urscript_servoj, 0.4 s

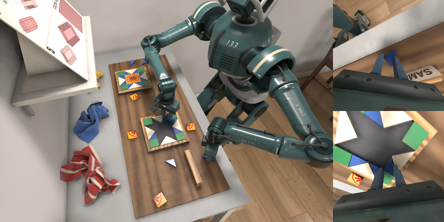R joints 74 10 -88 94 -106 90 49, 395 37 48, 0 0 -100, 58 -81 0, 27. L joints 70 77 -93 131 71 -77 11, 309 295 30, 0 0 -100, 72 69 0, 27. Torso joints 331. Base. Camera 652 602 842, -26 -58 -77, -91 42 -1
servoj([1.2914, 0.1664, -1.5441, 1.6450, -1.8475, 1.5681, 0.8549]) # right
rq_move(192) # right
servoj([1.2246, 1.3393, -1.6236, 2.2889, 1.2477, -1.3388, 0.1881]) # left
rq_move(193) # left
set_torso([0.331])
set_base([0.000, 0.000, 0.0000])

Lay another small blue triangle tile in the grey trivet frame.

rq_move(157) # right
rq_move(215) # left
